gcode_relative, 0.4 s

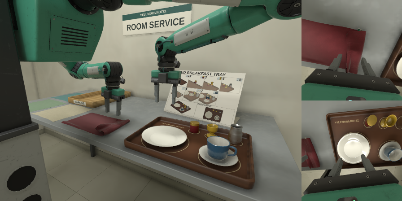R 314 -308 173, 0 1 -100, 10 -99 -1, 60. L 293 -31 82, -1 7 -100, -1 -100 -7, 62. Base. Camera -258 -571 335, 84 49 -25, 50 -86 0

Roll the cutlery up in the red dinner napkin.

T1 G91 G1 X10.5 Y-65.3 Z12.4 A0.0 B-0.2 C2.4 S60.4
T2 G91 G1 X-9.5 Y-17.7 Z-12.3 A0.9 B0.0 C0.0 S62.5
